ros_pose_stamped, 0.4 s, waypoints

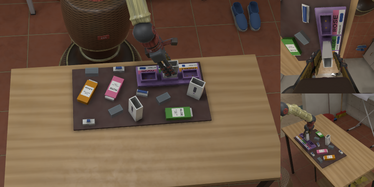R 593 225 932, 4 43 -90, -99 11 1, 46. Camera 1551 -171 2442, -49 14 -86, 21 98 4
pose: {position: {x: 0.5933, y: 0.2253, z: 0.9324}, orientation: {x: -0.649, y: 0.727, z: 0.154, w: 0.162}}
gripper: {position: 0.0462}

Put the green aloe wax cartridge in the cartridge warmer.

pose: {position: {x: 0.5906, y: 0.2096, z: 0.9863}, orientation: {x: -0.697, y: 0.683, z: 0.161, w: 0.147}}
gripper: {position: 0.0732}
